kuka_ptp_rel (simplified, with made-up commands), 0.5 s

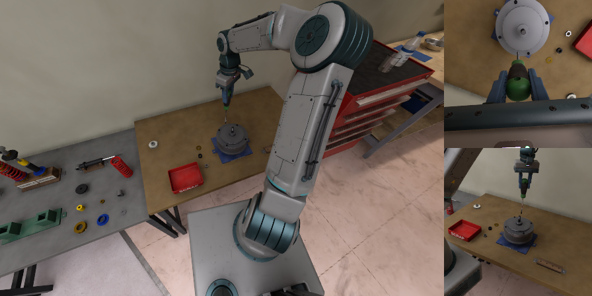R joints 36 33 47 95 -25 63 -25, 577 -19 304, 0 1 -100, -69 73 0, 31. Torso joints 596. Base. Head -12 55. Camera -7 135 796, 55 -12 -82, -22 -98 0

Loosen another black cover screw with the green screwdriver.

PTP_REL {A1 -5.67, A2 -2.52, A3 -13.18, A4 -1.55, A5 7.93, A6 -1.33, A7 48.92}
GRIP(21.4)
